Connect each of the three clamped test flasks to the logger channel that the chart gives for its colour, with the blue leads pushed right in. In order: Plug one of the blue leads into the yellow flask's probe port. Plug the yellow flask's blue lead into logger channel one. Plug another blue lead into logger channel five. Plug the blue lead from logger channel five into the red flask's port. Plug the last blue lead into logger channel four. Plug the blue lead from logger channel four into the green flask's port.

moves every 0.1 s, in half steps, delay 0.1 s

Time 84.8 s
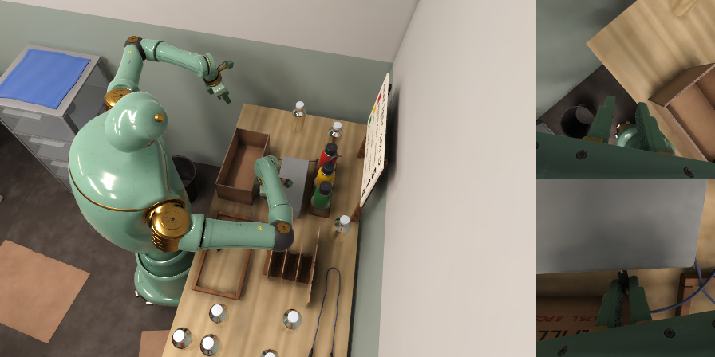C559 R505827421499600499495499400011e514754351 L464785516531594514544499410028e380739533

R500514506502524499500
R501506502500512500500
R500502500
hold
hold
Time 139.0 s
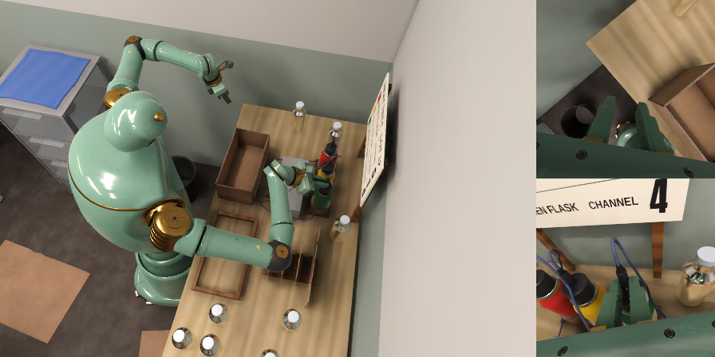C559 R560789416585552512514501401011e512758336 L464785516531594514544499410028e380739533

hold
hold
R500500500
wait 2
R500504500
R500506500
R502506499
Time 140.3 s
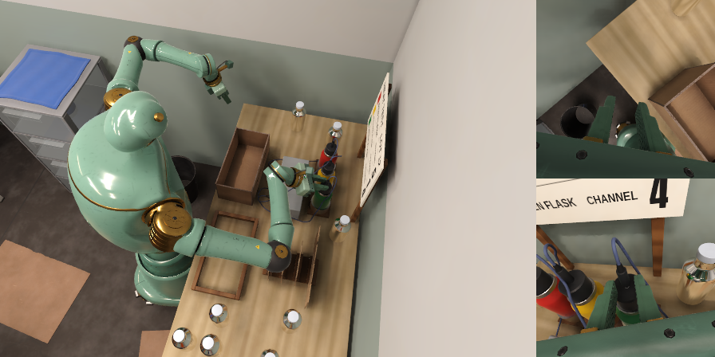C559 R560791416585552512514500401022e512759337 L464785516531594514544499410028e380739533

R500500500
hold
R504490501
R508482500
R506484500e506486500
hold
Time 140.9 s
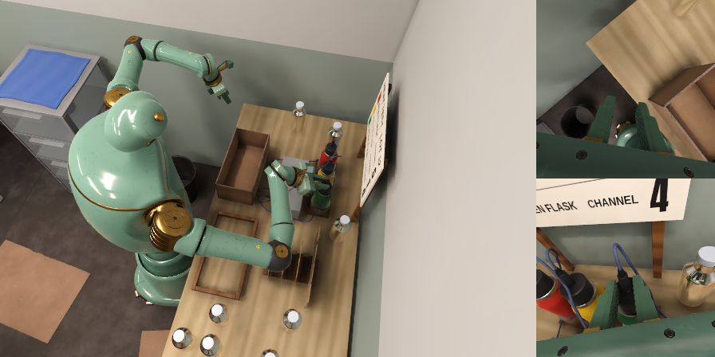C559 R561789416585552512514500401020e512758337 L464785516531594514544499410028e380739533

R500498500
hold
R499498498500500500480
hold
hold
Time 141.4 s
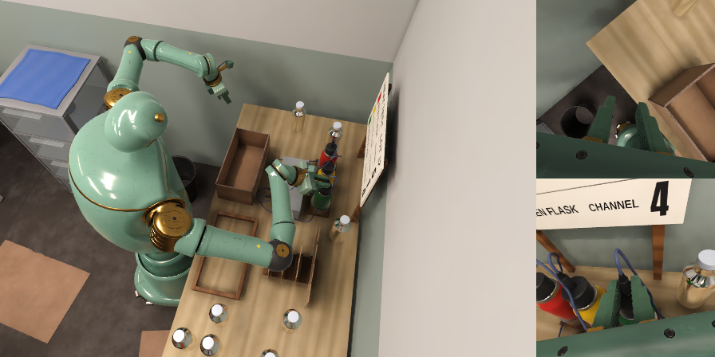C559 R561788416585552512514500401011e513757337 L464785516531594514544499410028e380739533

hold
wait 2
R498508501
R498516501
R500524500
R500528500
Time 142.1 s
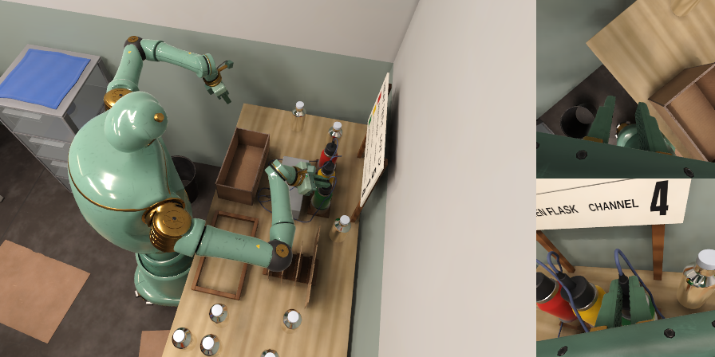C559 R561789416585551512514500401011e513757337 L464785516531594514544499410028e380739533

hold
hold
R500508500
R500500500
R500498500
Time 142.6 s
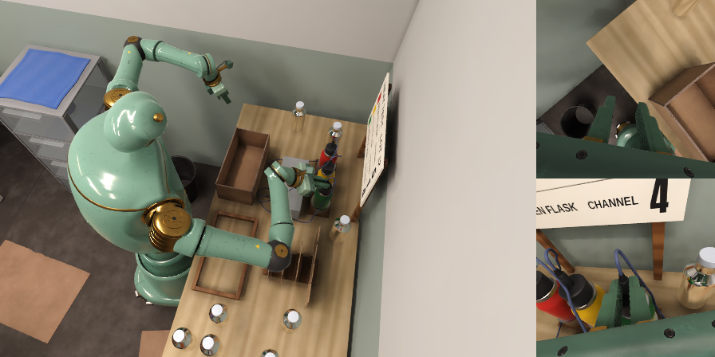C559 R561790416586550512514500401011e513758337 L464785516531594514544499410028e380739533

hold
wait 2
R500496500
R500494500
hold
hold
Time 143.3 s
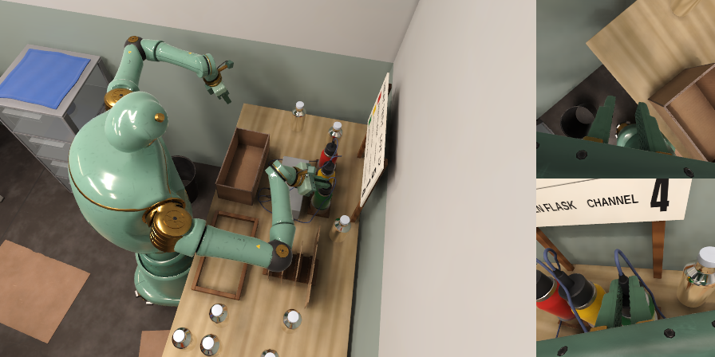C559 R561790416584552512514500401011e513758337 L464785516531594514544499410028e380739533

R500494500499500498517
hold
R497500499500500500500
R497502499
R491496499
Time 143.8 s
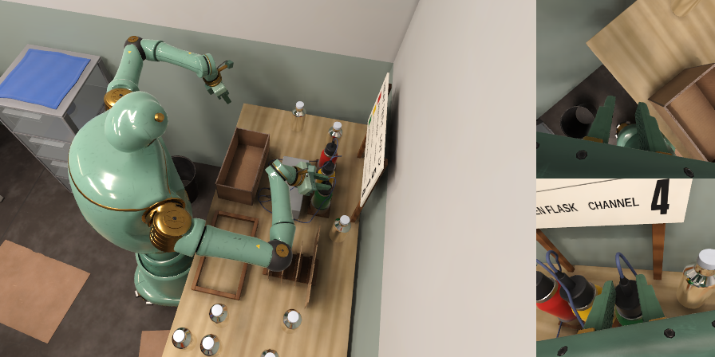C559 R562789416585552512514500401028e513757337 L464785516531594514544499410028e380739533

R478488496
R460478494
R445470492501500502500e500496494
R432462490499500509522e502492499
R421454487498502513500e504492505
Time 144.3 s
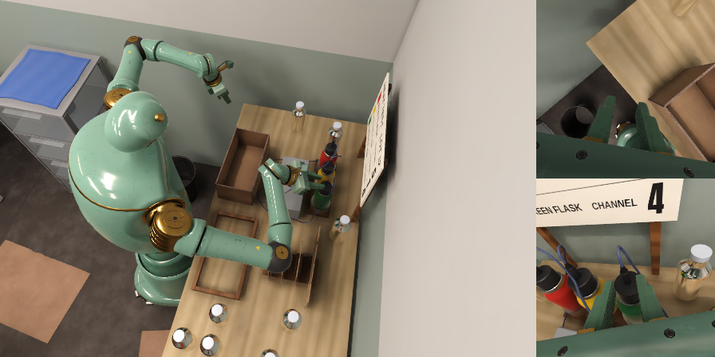C559 R554785415584552512514500401028e512758336 L464785516531594514544499410028e380739533

R414450487498502520500e507488515
R415448489497500524500e510472520
R419450490496500526500e517440522
R428456491495500525500e522404516
R441466493496500520500e516396512
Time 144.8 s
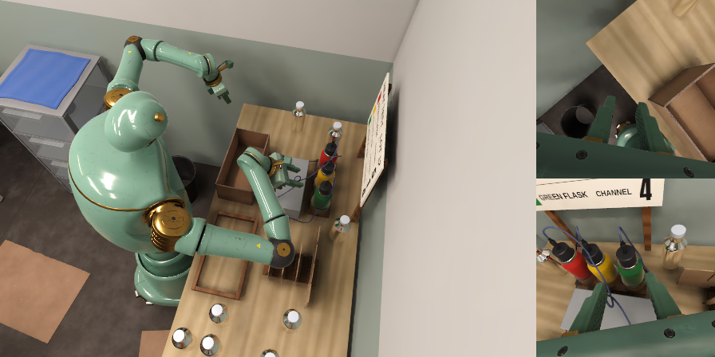C559 R532772412574567511514501401050e515751338 L464785516531594514544499410028e380739533

R460476494496502514500e508414506
R475486495497502509500e503446503
Re501476504
hold
R500498500501500502500
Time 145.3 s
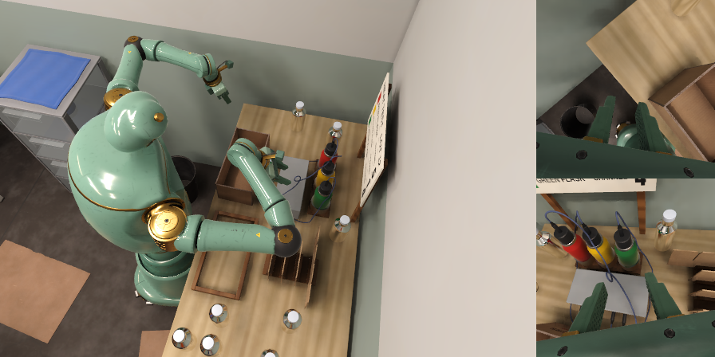C559 R523767410566574509514500401050e517733340 L464786516531594514544499410028e380739533

hold
hold
hold
hold
hold
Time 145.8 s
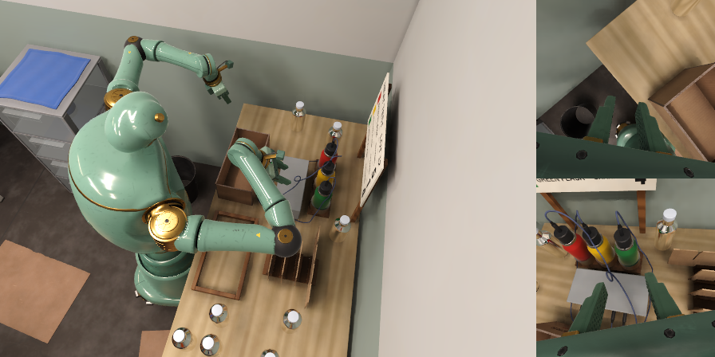C559 R523766410566575509514500401050e517733340 L464785516531594514544499410028e380739533

hold
hold
hold
hold
hold
